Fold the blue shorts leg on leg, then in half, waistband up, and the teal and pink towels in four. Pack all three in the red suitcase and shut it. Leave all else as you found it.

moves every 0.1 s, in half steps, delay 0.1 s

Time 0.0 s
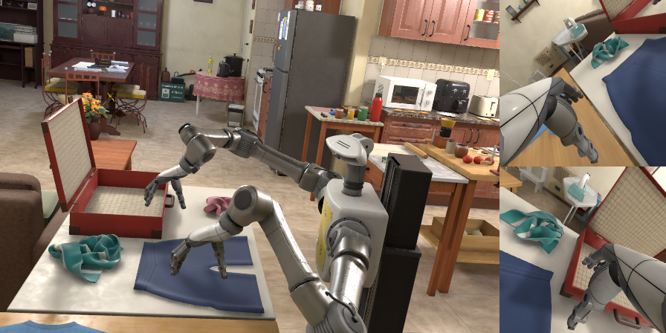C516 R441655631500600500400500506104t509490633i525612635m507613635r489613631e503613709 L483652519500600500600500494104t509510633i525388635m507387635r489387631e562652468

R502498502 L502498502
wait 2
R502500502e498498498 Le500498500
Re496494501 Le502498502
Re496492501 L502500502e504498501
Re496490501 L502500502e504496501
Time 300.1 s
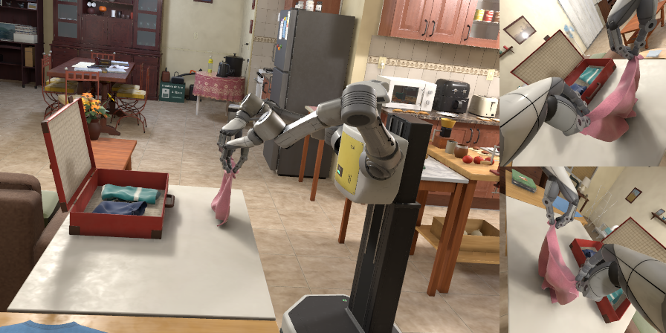C516 R490627716494600494433492427000t518548632i525561635m506558633r489557631e526597823 L495627665492600504595509469002t518456633i524439635m506438636r489443631e586547599

R496442472500524502500t500508497m500499500 L496440470t501487495e524490495
R496442472500524502500t500507497i499493498 L496442470500496498500t501487495e520492496
R496442470500524500500t498492503i501503501m500502502r500499500 L498442470500496500500t501487495e520486500
R498442472500522500500t499496503i500499501m500499502r500496500 L498442472498496500500t501487495i499509497
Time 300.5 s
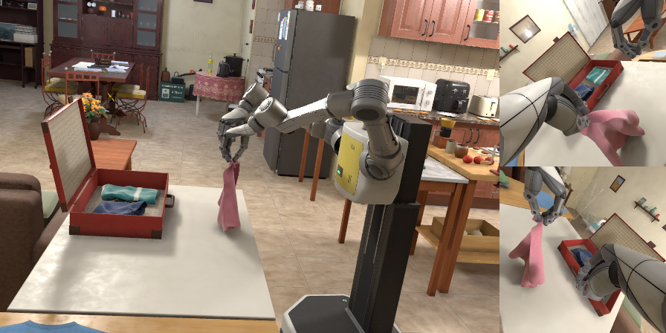C516 R489616711493600495421491439000t519549631i524559634m506558633r489557631e523589814 L494616659492600503595509472002t517456633i524439635m506438636r489443631e593543598

R501448475500520500500i500498501m500498502r500499500 L499448474498496500500t501487495
R500456480500516502500t500501501i500496500m500496500 L500456480t501487495
R499468484502512502500i500495500 L499466484500498500500t501486495r500501500
R502478489500508500500t501506498i499496499m500498499e500478478 L500476490t501486495
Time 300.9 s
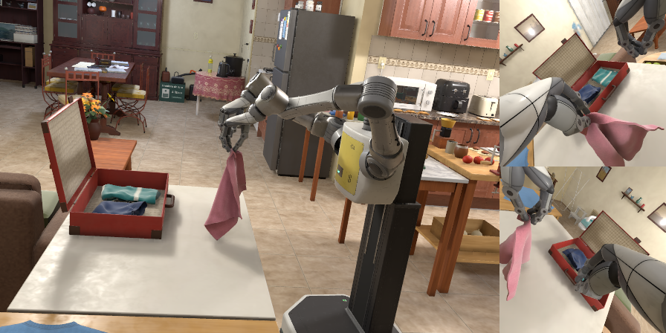C516 R488604704493600496412492453000t518545634i525558636m506556636r489555631e521582804 L494604652492600503596509474002t517457633i525439635m506438636r489443631e598541597

R503488495t501514495i499493497m500496498 L502490498498498500500t501486495
Rt501513495i499494497 L502496502t501486495i499509497
Rt500504499i500498499m500498500 Lt501486495
Rt500503499 Lt501486495
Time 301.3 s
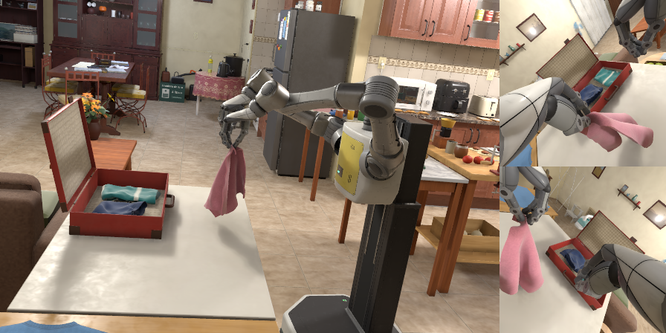C516 R488601703493600496410492457000t518547634i525557635m506555635r489555631e521578802 L493601650492600502597509476002t517456633i525439635m506438636r489444631e598540597

Rt500503499 Lt501486495i498510497
R502498502t500504499m500499499 Lt501486494i498510496m500506497
Rt500504499 Lt501486494
Rt500504499 Lt501485494m500507497r500501500
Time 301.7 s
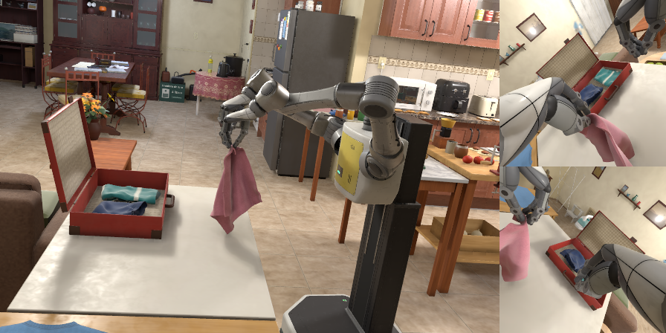C516 R488601703493600496410492456000t518546634i525557635m506554636r489555631e521578802 L493601650492600502597509476002t517457633i525439636m506438636r489444631e598540597

Rt500504499 Lt501485495
Lt501485495
Lt501485495
Lt501486494
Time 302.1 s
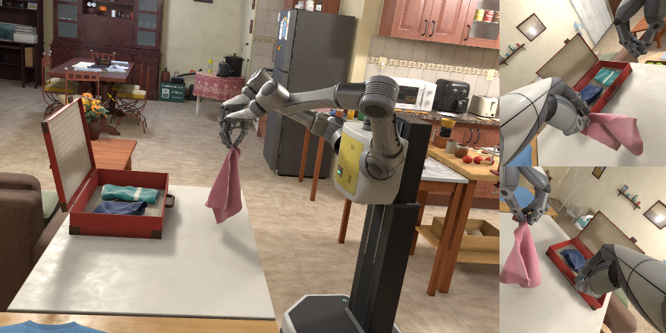C516 R488601703493600496410492456000t518546634i525557635m507555635r489555631e521578802 L493601650492600502597509476002t517456633i525439635m507438636r489445631e598540597

Rt500503499 Lt501486494
Lt501486494
Lt501485495
Lt501485495
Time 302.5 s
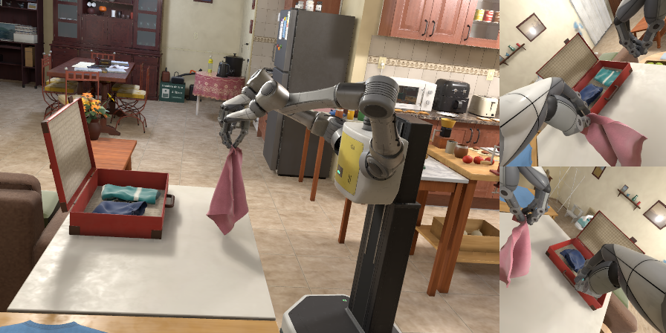C516 R488601703493600496410492456000t518546634i525557635m507555635r489555631e521578802 L493601650492600502597509476002t517457633i525439635m507438636r489445631e598540597

Lt501485495
Lt501486494
Lt501486494
Lt501486494
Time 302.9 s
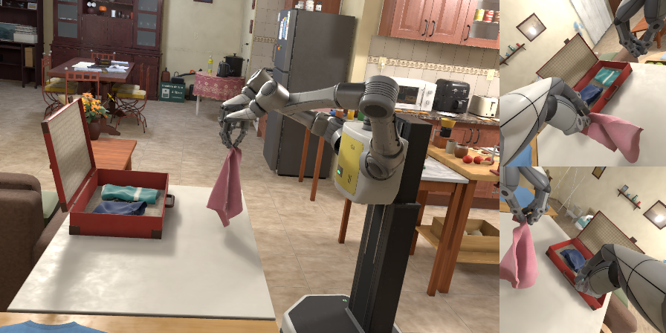C516 R488601703493600496410492456000t518546634i525557635m507555635r489555631e521578802 L493601650492600502597509476002t517456633i525439635m507438636r489445631e598540597

Lt501485495
Lt501485495
Lt501485495
Lt501486494
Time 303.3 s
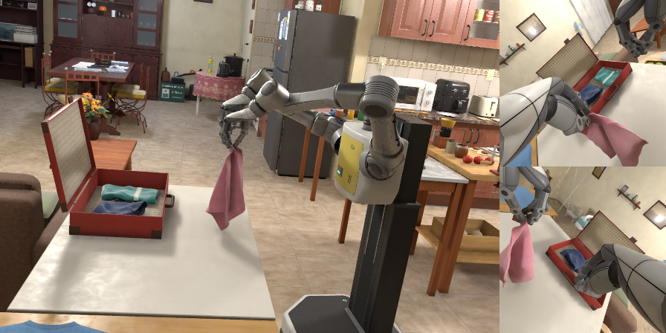C516 R488601703493600496410492456000t518546634i525557635m507555635r489555631e521578802 L493601650492600502597509476002t517456633i525439635m507438636r489445631e598540597

Lt501486494
Lt501486494
Lt501485495
Lt501485495
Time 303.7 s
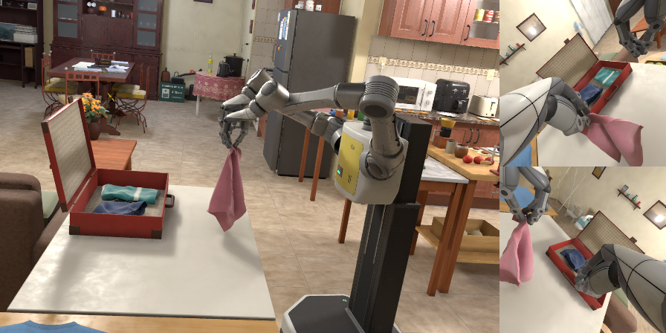C516 R488601703493600496410492456000t518546634i525557635m507555635r489555631e521578802 L493601650492600502597509476002t517457633i525439635m507438636r489445631e598540597

Lt501485495
Lt501486494
Lt501486494
Lt501486494
